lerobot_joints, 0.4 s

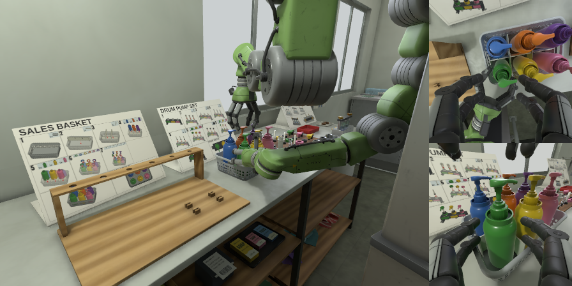R joints -56 -12 23 66 76 87 -16, 492 -8 940, 92 -31 -24, -32 -95 0, 69, tips 19 -42 147, 18 42 147, -18 47 147, -18 -45 147. L joints -25 0 81 25 131 132 -109, 513 -5 1058, 0 0 -100, 7 -100 0, 59, tips 18 38 147, 18 -37 147, -18 -38 147, -18 38 147. Torso joints 841. Base. Camera -221 522 1276, 84 -45 -31, -48 -88 0
{"right_j1.pos": -56.3, "right_j2.pos": -11.7, "right_j3.pos": 22.9, "right_j4.pos": 66.1, "right_j5.pos": 75.7, "right_j6.pos": 86.5, "right_j7.pos": -15.6, "right_grip.pos": 54, "right_thumb_x.pos": 18.7, "right_thumb_y.pos": -42.1, "right_thumb_z.pos": 146.8, "right_index_x.pos": 18.4, "right_index_y.pos": 42.5, "right_index_z.pos": 146.8, "right_middle_x.pos": -18.4, "right_middle_y.pos": 46.7, "right_middle_z.pos": 146.9, "right_ring_x.pos": -18.4, "right_ring_y.pos": -45.5, "right_ring_z.pos": 147.0, "left_j1.pos": -25.3, "left_j2.pos": -0.5, "left_j3.pos": 80.5, "left_j4.pos": 25.0, "left_j5.pos": 131.3, "left_j6.pos": 132.4, "left_j7.pos": -109.4, "left_grip.pos": 47, "left_thumb_x.pos": 18.4, "left_thumb_y.pos": 37.8, "left_thumb_z.pos": 146.6, "left_index_x.pos": 18.4, "left_index_y.pos": -37.5, "left_index_z.pos": 146.6, "left_middle_x.pos": -18.4, "left_middle_y.pos": -37.6, "left_middle_z.pos": 146.7, "left_ring_x.pos": -18.4, "left_ring_y.pos": 37.7, "left_ring_z.pos": 146.7, "t1.pos": 841.3, "forward.pos": 0.0, "left.pos": 0.0, "turn_left.pos": 0.0}

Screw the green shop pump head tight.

{"right_j1.pos": -68.8, "right_j2.pos": -19.0, "right_j3.pos": 25.9, "right_j4.pos": 71.6, "right_j5.pos": 71.3, "right_j6.pos": 102.6, "right_j7.pos": -21.3, "right_grip.pos": 54, "right_thumb_x.pos": 18.7, "right_thumb_y.pos": -42.0, "right_thumb_z.pos": 146.8, "right_index_x.pos": 18.4, "right_index_y.pos": 42.2, "right_index_z.pos": 146.9, "right_middle_x.pos": -18.4, "right_middle_y.pos": 42.5, "right_middle_z.pos": 146.8, "right_ring_x.pos": -18.4, "right_ring_y.pos": -42.8, "right_ring_z.pos": 146.8, "left_j1.pos": -15.3, "left_j2.pos": -2.1, "left_j3.pos": 85.1, "left_j4.pos": 22.8, "left_j5.pos": 130.3, "left_j6.pos": 133.8, "left_j7.pos": -120.4, "left_grip.pos": 47, "left_thumb_x.pos": 18.4, "left_thumb_y.pos": 38.2, "left_thumb_z.pos": 146.6, "left_index_x.pos": 18.4, "left_index_y.pos": -37.7, "left_index_z.pos": 146.6, "left_middle_x.pos": -18.4, "left_middle_y.pos": -38.2, "left_middle_z.pos": 146.7, "left_ring_x.pos": -18.4, "left_ring_y.pos": 37.8, "left_ring_z.pos": 146.7, "t1.pos": 841.2, "forward.pos": 0.0, "left.pos": 0.0, "turn_left.pos": 0.0}
